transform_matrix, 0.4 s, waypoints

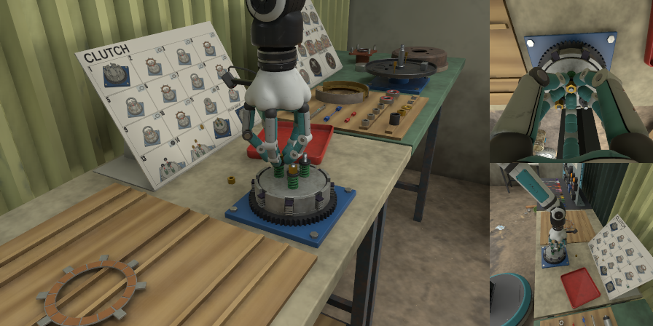R 595 -21 101, 0 0 -100, -87 -50 0, 21, tips 0 -19 146, 17 -5 146, 11 14 147, -11 15 147, -18 -6 147. Camera 331 532 398, 46 -76 -45, -87 -49 -6
matrix: 0.496 -0.868 0.001 0.595 -0.868 -0.496 0.003 -0.021 -0.002 -0.003 -1.000 0.101; gripper: 0.021; thumb: 0.000 -0.019 0.146; index: 0.017 -0.005 0.146; middle: 0.011 0.014 0.147; ring: -0.011 0.015 0.147; little: -0.018 -0.006 0.147

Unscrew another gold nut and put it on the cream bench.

matrix: 0.390 -0.921 -0.001 0.595 -0.921 -0.390 0.000 -0.021 -0.001 0.001 -1.000 0.101; gripper: 0.020; thumb: 0.000 -0.018 0.146; index: 0.017 -0.005 0.147; middle: 0.010 0.014 0.146
